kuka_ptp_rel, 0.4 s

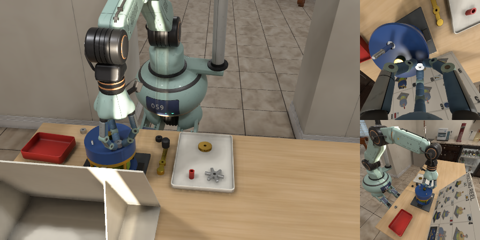R joints -5 32 62 -2 75 -36, 590 43 144, 0 -1 -100, 76 65 0, 15, tips 0 -15 146, 13 7 146, -14 8 146. Torso joints 158. Base. Camera 1197 335 661, -80 -18 -57, -22 98 0

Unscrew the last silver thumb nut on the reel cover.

PTP_REL {A1 0.11, A2 0.65, A3 -1.03, A4 0.24, A5 0.85, A6 -50.88}
GRIP(0.2)
